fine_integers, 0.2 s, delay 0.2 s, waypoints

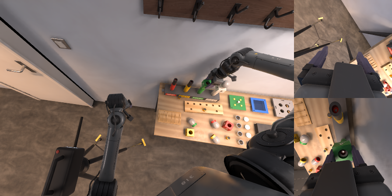R 329 -601 199, 9 12 -99, 78 -63 0, 51. L 462 -11 241, 12 0 -99, 0 -100 0, 94. Base. Camera 207 -29 967, 31 -19 -93, -53 -85 0
32898,-60070,19932,-27691,-13225,-2016,5116,46170,-1116,24068,31355,-18,1899,9400,0,0,0

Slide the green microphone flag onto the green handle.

32849,-60119,17389,-27721,-13240,-2023,4733,46165,-1164,24076,31424,-71,1687,9400,-15,31,-7
